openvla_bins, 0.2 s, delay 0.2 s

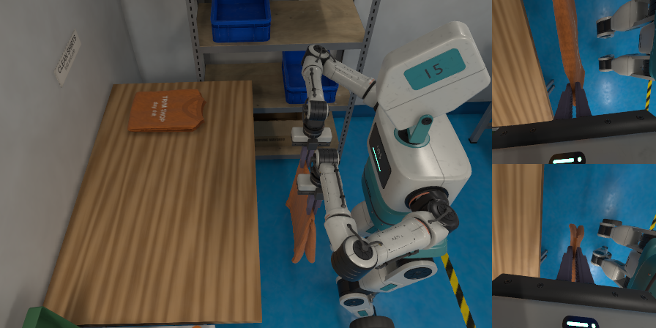R 213 -1 1422, -4 65 76, 100 1 4, 7. L 217 153 1292, -3 64 76, 100 1 3, 7. Base. Camera 2071, -2 -64 -76

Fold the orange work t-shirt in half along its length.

128 128 128 128 128 128 0 128 128 128 128 128 128 3 161 128 128
